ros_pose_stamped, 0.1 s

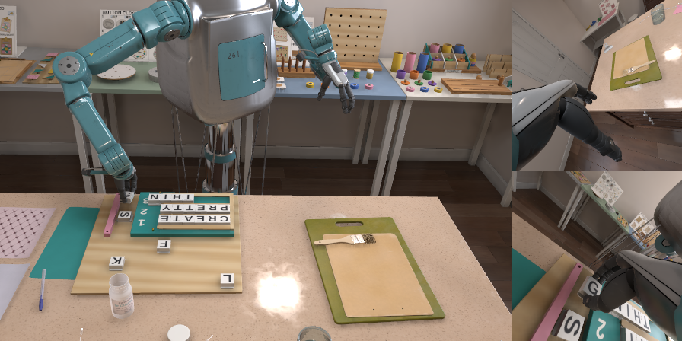R 107 -462 57, 0 0 -100, -69 73 0, 32, tips 15 24 124, 21 70 125, 4 72 125. L 368 180 290, 0 0 -100, -100 0 0, 96, tips 15 12 123, 21 -106 124, 4 -106 125. Base. Camera 1262 -1027 960, -60 59 -54, 67 74 5
right_pose: {position: {x: 0.1072, y: -0.4619, z: 0.0568}, orientation: {x: -0.370, y: 0.929, z: -0.002, w: 0.001}}
right_gripper: {position: 0.0318}
right_thumb: {thumb_x: 0.0154, thumb_y: 0.0240, thumb_z: 0.1242}
right_index: {index_x: 0.0211, index_y: 0.0697, index_z: 0.1252}
right_middle: {middle_x: 0.0043, middle_y: 0.0720, middle_z: 0.1252}
left_pose: {position: {x: 0.3682, y: 0.1800, z: 0.2896}, orientation: {x: 0.707, y: -0.707, z: 0.000, w: 0.000}}
left_gripper: {position: 0.0960}
left_thumb: {thumb_x: 0.0152, thumb_y: 0.0120, thumb_z: 0.1231}
left_index: {index_x: 0.0212, index_y: -0.1057, index_z: 0.1242}
left_middle: {middle_x: 0.0041, middle_y: -0.1062, middle_z: 0.1253}
base: {forward: 0.0000, left: 0.0000, turn_left: 0.000}

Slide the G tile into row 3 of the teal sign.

right_pose: {position: {x: 0.1086, y: -0.4586, z: 0.0688}, orientation: {x: -0.267, y: 0.964, z: -0.002, w: 0.001}}
right_gripper: {position: 0.0171}
right_thumb: {thumb_x: 0.0164, thumb_y: 0.0380, thumb_z: 0.1212}
right_index: {index_x: 0.0210, index_y: 0.0598, index_z: 0.1232}
right_middle: {middle_x: 0.0043, middle_y: 0.0660, middle_z: 0.1232}
left_pose: {position: {x: 0.3681, y: 0.1800, z: 0.2896}, orientation: {x: 0.707, y: -0.707, z: 0.000, w: 0.000}}
base: {forward: -0.0001, left: -0.0001, turn_left: 0.000}
